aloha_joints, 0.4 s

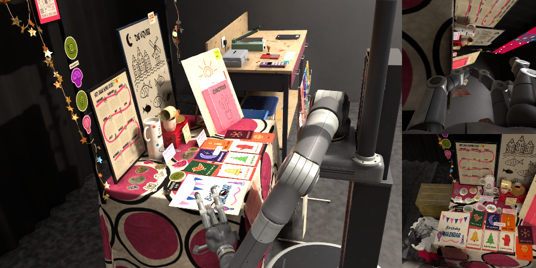R joints -82 92 -24 77 -81 114 112, 458 248 39, 56 -80 21, -4 22 97, 0, tips 0 -10 175, 30 96 175, 0 10 177, -30 102 173. Torso joints 752. Camera 65 1293 913, 32 -84 -44, -95 -32 -8
[-1.424, 1.611, -0.425, 1.340, -1.417, 1.987, 1.955, 0.00, 0.000, -0.010, 0.175, 0.030, 0.096, 0.175, 0.000, 0.010, 0.177, -0.030, 0.102, 0.173, 0.752]

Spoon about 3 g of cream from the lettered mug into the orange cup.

[-1.423, 1.626, -0.426, 1.323, -1.414, 1.992, 1.949, 0.00, 0.000, 0.001, 0.170, 0.030, 0.094, 0.176, 0.000, -0.007, 0.169, -0.030, 0.095, 0.176, 0.789]
